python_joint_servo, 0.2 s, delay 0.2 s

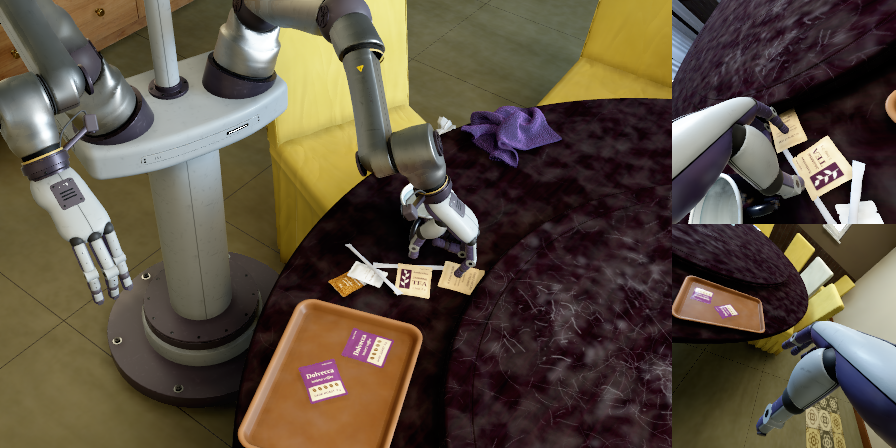R joints 6 18 95 -19 29 -4, 558 -378 233, 0 0 -100, 100 9 0, 106, tips 16 -12 136, 28 115 137, 6 116 138, -18 116 134. L joints -11 65 61 -50 56 82, 695 182 37, -19 -15 -97, -68 -69 24, 42, tips 16 -7 137, 26 -95 138, 6 -36 99, -11 -30 88. Camera 1438 -583 1128, -58 42 -69, 56 83 3
right.servo_j([0.102, 0.315, 1.664, -0.336, 0.509, -0.070])
right.gripper.move(0.106)
right.move_thumb(0.016, -0.012, 0.136)
right.move_index(0.028, 0.115, 0.137)
right.move_middle(0.006, 0.116, 0.138)
right.move_ring(-0.018, 0.116, 0.134)
left.servo_j([-0.196, 1.131, 1.061, -0.864, 0.986, 1.440])
left.gripper.move(0.042)
left.move_thumb(0.016, -0.007, 0.137)
left.move_index(0.026, -0.095, 0.138)
left.move_middle(0.006, -0.036, 0.099)
left.move_ring(-0.011, -0.030, 0.088)

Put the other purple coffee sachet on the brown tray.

right.servo_j([0.101, 0.315, 1.664, -0.337, 0.509, -0.069])
left.servo_j([-0.191, 1.132, 1.069, -0.871, 0.977, 1.447])
left.move_middle(0.005, -0.036, 0.099)
left.move_ring(-0.011, -0.030, 0.087)
